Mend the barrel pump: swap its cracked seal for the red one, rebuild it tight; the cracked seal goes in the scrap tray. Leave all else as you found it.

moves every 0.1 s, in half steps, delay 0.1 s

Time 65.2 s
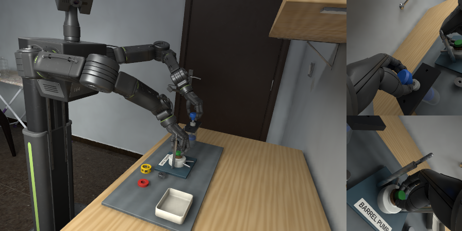C519 R516608461497599486597500478019t513523604i520555606m505555605r492534554l482533549e449531420 L533586505510599491425513564019t512478604i520445605m506448605r492464547l482465542e485521591

R490462502r500500498l500500498
R469454508t501512497m499492497r500500498l500500498
R439462518e487472482
R411476528r500500498l500500498e488474485
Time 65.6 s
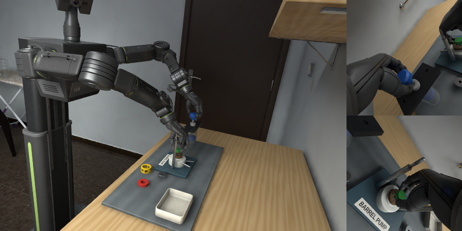C519 R515604461497599486597500478018t513524604i520555606m505555606r492534551l482533547e448528419 L533586505510599491425513564019t512478604i520445605m506448605r492464547l482465542e485521591

R395488533e487480482
R395510533e495494493
R403538530t501514496m500494498r500501498l500501498e502506501
R428566521e511528513 Le501492494
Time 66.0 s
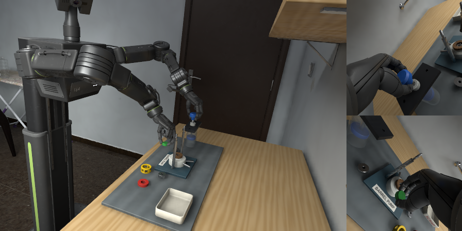C519 R500602466497599487598500478018t513523605i520554606m505554605r492533549l482533545e446525416 L533586505510599491425513564019t512478604i520445605m506448605r492464547l482465542e485521591

R457586513e514550516
R479586505e515554519
R492572503r499501499l500501500
R496548500
